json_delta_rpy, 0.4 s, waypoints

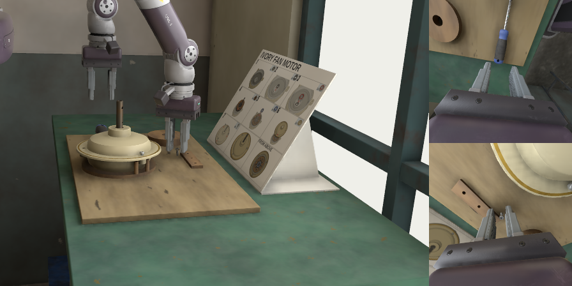R 512 59 858, 0 0 -100, -87 49 0, 24. L 354 252 945, -1 0 -100, -100 0 1, 40. Base. Camera 199 -1208 1238, 29 92 -27, 96 -29 6

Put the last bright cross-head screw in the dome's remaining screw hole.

{"right": {"position": {"x": 0.4, "y": 0.4, "z": -2.0}, "rotation": {"roll": 0.0, "pitch": -0.1, "yaw": 0.0}}, "left": {"position": {"x": -0.1, "y": 0.3, "z": -0.1}}}
